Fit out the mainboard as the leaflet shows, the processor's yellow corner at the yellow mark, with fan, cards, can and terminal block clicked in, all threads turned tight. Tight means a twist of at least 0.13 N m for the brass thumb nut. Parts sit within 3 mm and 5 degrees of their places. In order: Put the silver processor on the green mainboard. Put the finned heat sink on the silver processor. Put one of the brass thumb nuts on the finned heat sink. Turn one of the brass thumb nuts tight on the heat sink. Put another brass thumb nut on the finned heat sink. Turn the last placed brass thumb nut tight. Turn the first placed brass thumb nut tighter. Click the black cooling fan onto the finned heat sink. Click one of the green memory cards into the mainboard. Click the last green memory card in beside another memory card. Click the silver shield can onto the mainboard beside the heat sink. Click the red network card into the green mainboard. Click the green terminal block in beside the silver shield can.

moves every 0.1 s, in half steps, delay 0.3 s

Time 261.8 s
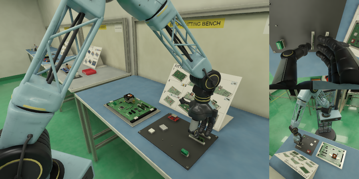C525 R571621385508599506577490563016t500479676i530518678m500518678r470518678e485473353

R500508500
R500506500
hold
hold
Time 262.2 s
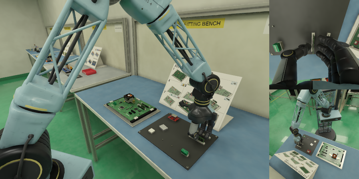C525 R571624385508600506577490563016t500479676i530518678m500518678r470518678e487474354

Rt500502500i500498500m500497500r500498500
Rt500505500i500494500m500494500r500495500
Rr500495500
Rt500505500i500494500m500494500r500495500
Rt500505500i500494500m500494500r500495500
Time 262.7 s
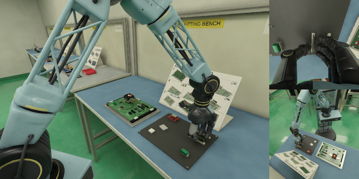C525 R571625385508599506577490563012t500481676i530517678m500516679r470517678e487474354

Rt500505500i500494500m500494500r500495500
Rt500505500r500494500
Rt500505498i500498499m500497498r500498499
Rt500513493i500494496m500493496r500495497
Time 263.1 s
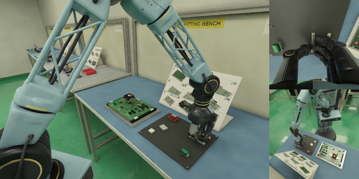C525 R571625385508599506577490563001t500486676i530510679m500510679r470511678e487474354

R500496500t500521488i500489494m500489494r500491495
R500492500t500522488i500488494m500487494r500489495
R500484500r500489495
R500480500
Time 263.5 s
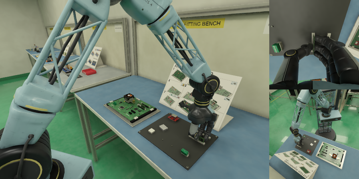C525 R571625385508600506577490563000t500487675i530508678m500509678r470509678e487474354

R500474500t500521489
R498472501
R498480501
hold
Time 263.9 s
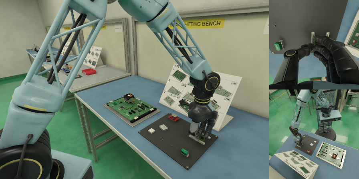C525 R571621385508599506577490563000t500488675i530508677m500509678r470509677e485472353

hold
hold
R491492513502500495500
R478484528506500488500
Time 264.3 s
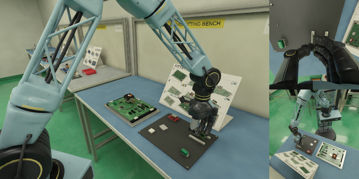C525 R571618385508599506577490563000t500488675i530508677m500509678r470509677e483471352

R458478551510500480500
R442480569512500474500
R429484589514500478500
R423486599513500485500
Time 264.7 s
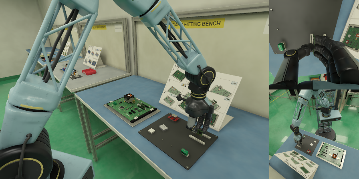C525 R567616390515598510576482563000t500488675i530508677m500509678r470509677e477468352

R423488603511500495500
R422490606508500503500
R422492606507500506500
R424494605507498506500
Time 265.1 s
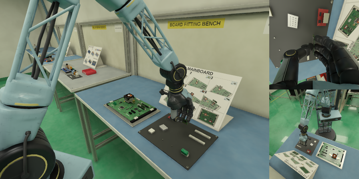C525 R552613410526595518573468560000t500488675i530508677m500509678r470509677e464463355

R424496605507498506500
R424498607505498506500
R423500608500500509500
R424502605494500512500
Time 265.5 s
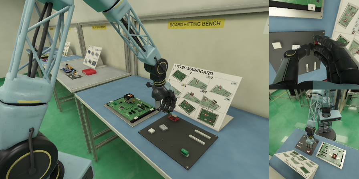C525 R536611432523595523574468559000t500488675i530508677m500509678r470509677e458464362

R429506598485500514500
R441510586478500515500e477538582
R459516564481500511500
R476522538489500505500
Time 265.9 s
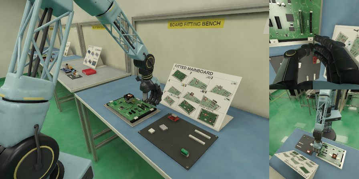C525 R520612453516597518576476560000t500488675i530508677m500509678r470509677e452468374

R491516513496500502500
hold
hold
hold
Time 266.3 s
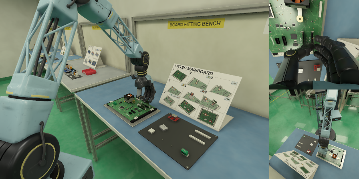C525 R514615462511599509577486562000t500488675i530508677m500509678r470509677e450473385

R500502500
R500506500499500498500
R500508500
R500508500
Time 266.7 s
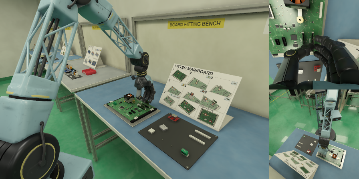C525 R514616462511599509577486562000t500488675i530508677m500509678r470509677e450473385

R500506500
R500506500
R500508500
R500508500
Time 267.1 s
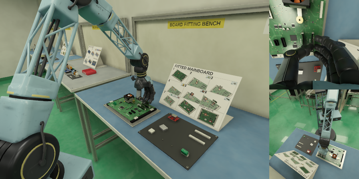C525 R514617462512599509577486562000t500488675i530508677m500509678r470509677e450474386

R500508500
R500508500
R500508500
hold
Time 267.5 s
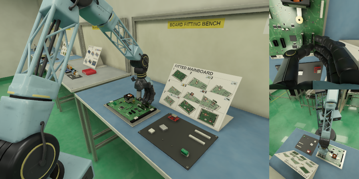C525 R514618462512599509577485562000t500488675i530508677m500509678r470509677e450475386

hold
R500498500
R500490500
R500486500
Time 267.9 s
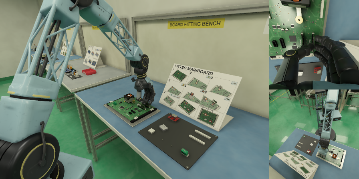C525 R514619462512599509577485562000t500488675i530508677m500509678r470509677e450475387

R499484498
hold
hold
R500502500
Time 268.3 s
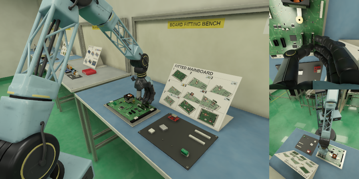C525 R514617462512599509577485562000t500488675i530508677m500509678r470509677e450474386

R500502500
R500506500
R500506500
R500508500
R500508500
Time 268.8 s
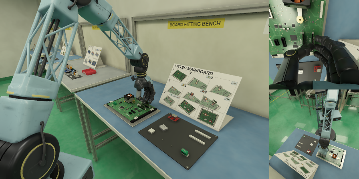C525 R514617462512599509577485562000t500488675i530508677m500509678r470509677e450474386

R500508500
R500508500
R500508500
hold
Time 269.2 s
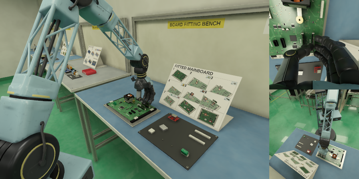C525 R514618462512599509577485562000t500488675i530508677m500509678r470509677e450475386

Ri500490496m500486494r500489495
hold
hold
R500508500
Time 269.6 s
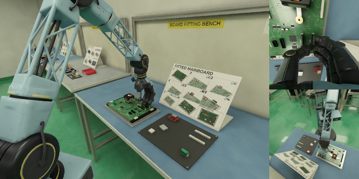C525 R514619462512599509577485562000t500488675i530508677m500509678r470509677e450475387

R500514500
R500518500
R500520500
R500524500
R500526500i500488495m500487494
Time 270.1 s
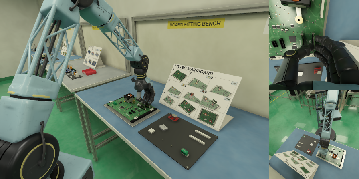C525 R514619462512599509577485562000t500488675i530508677m500508678r470509677e451475387

hold
R499518498
hold
hold
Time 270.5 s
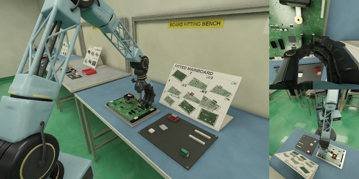C525 R514621462512599509577485562000t500489674i530508677m500509678r470509677e451476388

R500520500
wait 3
R499514498
R499506498
R499500498
R499496498499500498500
R500496500
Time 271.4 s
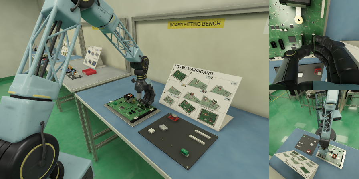C525 R514621462512599509577485562000t500488675i530508677m500509678r470509677e451476387

R500496500
hold
hold
Rt500511495i500494498m500493498r500494498
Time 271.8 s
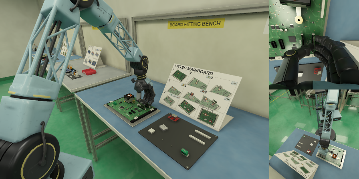C525 R514620462512599509577485562000t500488675i530508677m500509678r470509677e450475387

Rt500500499i500499500m500499500r500499500
Rt500499500i500501500m500501500r500501500
hold
Rt500500499i500501499m500501499r500501499
hold
R499498498
R499496498
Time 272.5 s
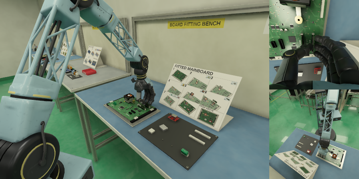C525 R514620462512599509577485562002t500485675i530510678m500510678r470511677e450475387

R500490500t500501500
R500482500
R500474500
R500470500
R500476500i500502501m500502501r500501501
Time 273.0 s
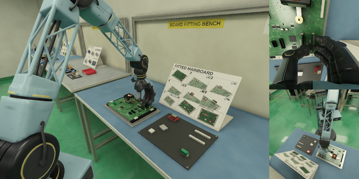C525 R514619462512599509577485562002t500485675i530510677m500511678r470511677e450474386

Rt500499501i500503501
Rr500502501
hold
Rm500501500
